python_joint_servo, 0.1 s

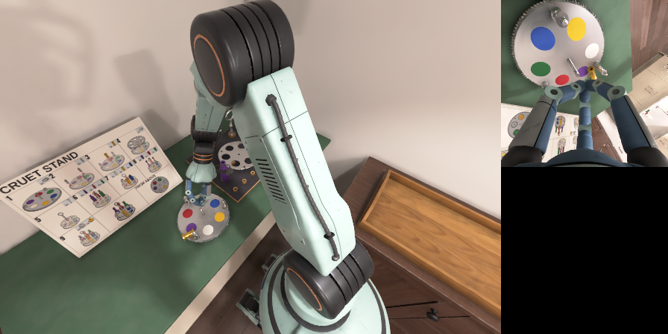R joints 13 25 114 32 56 -151, 366 19 909, -20 47 -86, -36 78 51, 0, tips 0 -6 147, 7 4 147, -7 4 147. Torso joints 261. Base. Camera 23 152 1504, 41 -47 -78, -76 -65 0
arm.servo_j([0.220, 0.436, 1.994, 0.561, 0.977, -2.635])
arm.gripper.move(0.000)
arm.move_thumb(0.000, -0.006, 0.147)
arm.move_index(0.007, 0.004, 0.147)
arm.move_middle(-0.007, 0.004, 0.147)
torso.move(0.261)
base.move(0.000, 0.000, 0.000)

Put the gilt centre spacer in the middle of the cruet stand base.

arm.servo_j([0.154, 0.383, 2.005, 0.464, 0.939, -2.434])
arm.gripper.move(0.007)
arm.move_thumb(0.000, -0.014, 0.147)
arm.move_index(0.013, 0.007, 0.146)
arm.move_middle(-0.013, 0.007, 0.146)
